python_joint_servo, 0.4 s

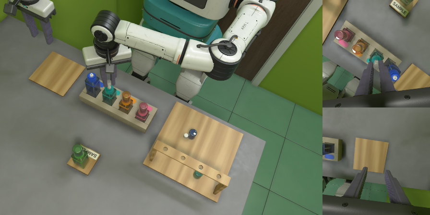R joints 92 64 -79 106 -86 102 -140, 433 -324 188, 0 0 -100, 6 -100 0, 47. L joints 97 2 -90 79 -83 92 -55, 444 -55 164, 0 0 -100, 74 -67 0, 15. Torso joints 371. Base. Camera 869 256 1008, -46 -13 -88, -49 86 13
right.servo_j([1.604, 1.110, -1.382, 1.852, -1.494, 1.778, -2.451])
right.gripper.move(0.047)
left.servo_j([1.690, 0.034, -1.569, 1.375, -1.451, 1.602, -0.961])
left.gripper.move(0.015)
torso.move(0.371)
base.move(0.000, 0.000, 0.000)

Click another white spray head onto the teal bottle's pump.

right.servo_j([1.603, 1.108, -1.383, 1.850, -1.494, 1.777, -2.452])
left.servo_j([1.664, 0.036, -1.588, 1.381, -1.472, 1.577, -0.959])
left.gripper.move(0.000)
